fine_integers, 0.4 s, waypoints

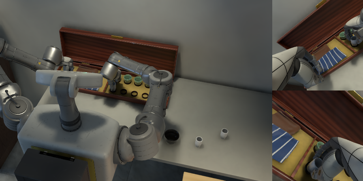R 712 70 51, 0 0 -100, 100 0 0, 26, tips 15 27 134, 26 70 136, 6 70 135, -11 46 60. L 610 286 162, -9 0 -100, -100 -1 9, 9, tips 17 -38 135, 24 -63 135, 6 -63 136, -11 -64 132. Base. Camera -555 -356 1382, 68 16 -72, 24 -97 2
71177,7029,5063,22164,22259,-42,2620,1473,2732,13420,2626,6980,13569,642,6963,13524,-1102,4640,6000,61034,28595,16223,21810,-21654,-929,858,1651,-3844,13459,2449,-6313,13522,623,-6331,13562,-1149,-6376,13158,0,0,0

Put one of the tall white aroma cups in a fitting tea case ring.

71099,7035,4942,22165,22263,-39,4100,1366,1885,13419,2629,8033,13573,644,7962,13530,-1102,4440,6500,61034,28603,16229,21820,-21660,-945,880,1662,-3851,13460,2447,-6319,13522,621,-6322,13561,-1151,-6397,13180,-3,-10,-2
